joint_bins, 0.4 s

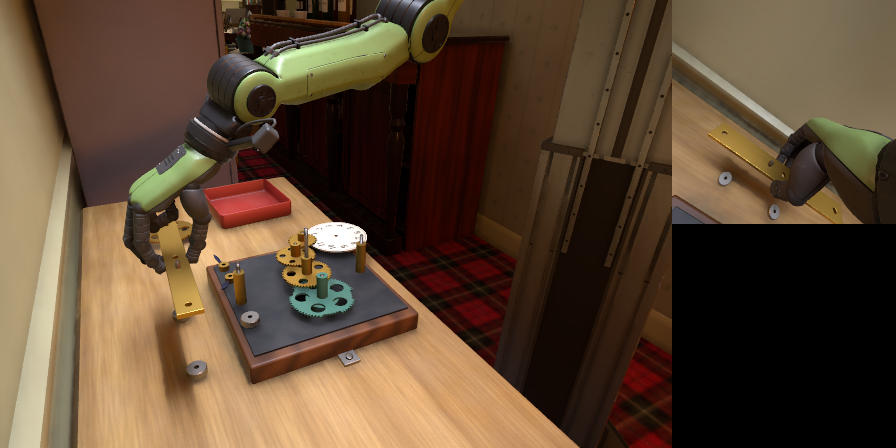R joints 29 14 53 -46 18, 636 -326 142, 1 -2 -100, 93 -36 2, 23, tips 16 27 124, 23 65 125, 7 65 125, -10 43 55. Torso joints 909. Base. Camera 864 144 430, -67 -59 -44, -67 74 1

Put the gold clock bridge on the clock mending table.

129 128 122 133 128 21 128 128 128 128 128 128 128 128 128 128 128 128 99 128 128 128
